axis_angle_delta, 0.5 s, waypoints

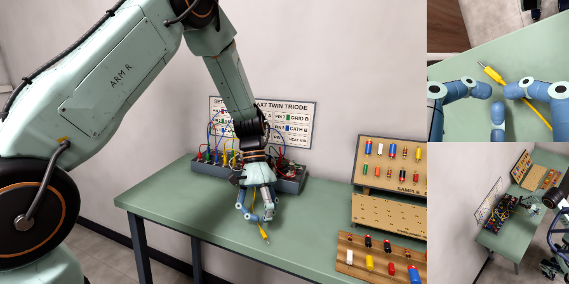R 398 -103 27, -30 -36 -88, 55 69 -47, 16, tips 0 -16 133, 14 8 132, -14 8 132. Base. Camera -65 -344 428, 71 61 -34, 64 -76 -3

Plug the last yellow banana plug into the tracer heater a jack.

position: -1.1 -0.8 -2.3; rotation: 0.00 0.01 1.00 4.7; gripper: 1.6; thumb: 0.0 0.0 0.0; index: 0.0 0.0 0.1; middle: 0.0 0.0 0.0
